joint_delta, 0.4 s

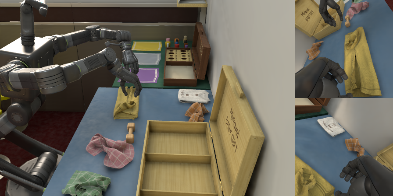R joints 116 36 -99 101 -108 68 -120, 576 -105 928, 0 0 -100, 98 18 0, 29, tips 15 25 124, 21 69 125, 4 69 125, -12 69 122, -28 71 109. L joints 102 56 -85 100 105 -62 -21, 521 187 902, 0 0 -100, -45 89 0, 31, tips 15 -24 124, 21 -70 125, 4 -70 125, -13 -70 122, -28 -72 109. Torso joints 181. Base. Camera 767 -1340 1561, -8 88 -47, 100 8 -1

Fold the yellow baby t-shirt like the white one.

R474418482484437538649501t500500500i500500500m500500500r500500500l500500500 L500500500500500500500499t500500500i500500500m500500500r500500500l500500500 B500500500
